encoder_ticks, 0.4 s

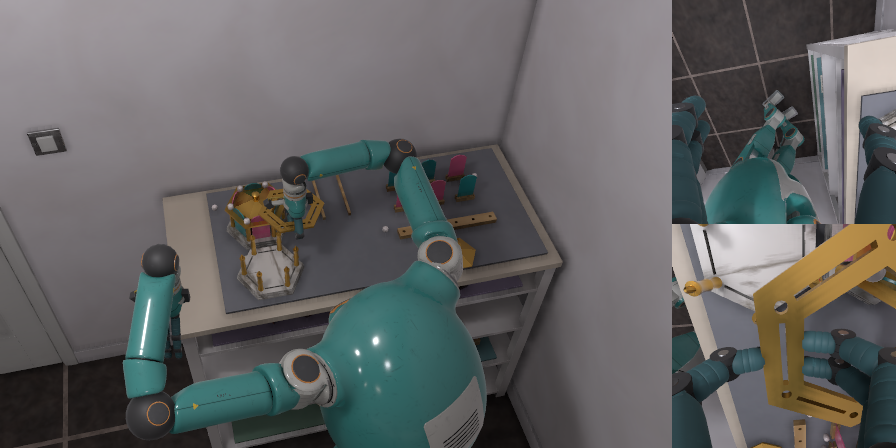R joints 109 57 -65 105 -80 100 -76, 468 -116 163, 4 -3 -100, 86 -52 5, 24, tips 0 -22 128, 12 19 131, -12 19 131. L joints 124 101 -69 115 -58 111 4, 355 340 287, 0 1 -100, 73 -69 -1, 126, tips 0 75 145, 12 -74 147, -12 -74 147. Torso joints 434. Base. Camera -521 710 1682, 46 -46 -76, -69 -72 1
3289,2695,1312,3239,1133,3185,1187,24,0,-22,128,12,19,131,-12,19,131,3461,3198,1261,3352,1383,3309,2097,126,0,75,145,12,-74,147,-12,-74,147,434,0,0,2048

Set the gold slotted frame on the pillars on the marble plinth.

3331,2545,1293,3227,1110,3176,1326,9,0,1,115,12,-3,117,-12,-4,117,3461,3198,1262,3353,1384,3308,2098,126,0,75,145,12,-74,147,-12,-74,147,435,0,0,2048
